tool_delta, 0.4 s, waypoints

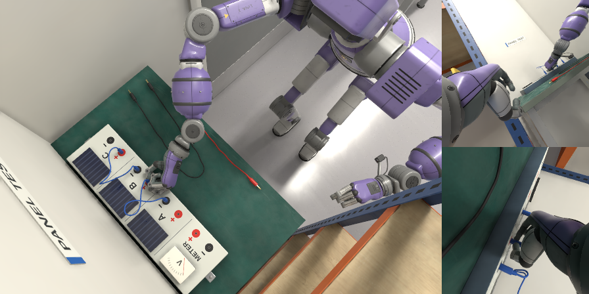R -237 1071 212, -91 36 -20, 24 5 -97, 0, tips 16 36 106, 18 56 109, 7 46 63, -10 43 56. L 327 1081 165, -77 57 -27, 54 82 18, 11, tips 18 -29 106, 18 -66 107, 6 -43 74, -10 -40 66. Base. Camera 1123, -1 96 29, 100 1 0

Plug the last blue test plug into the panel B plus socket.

R497500499500500499500t501506496i502492495m500500500r500500500 L500500500500500500501t500500500m500500500r500500500 B500500500
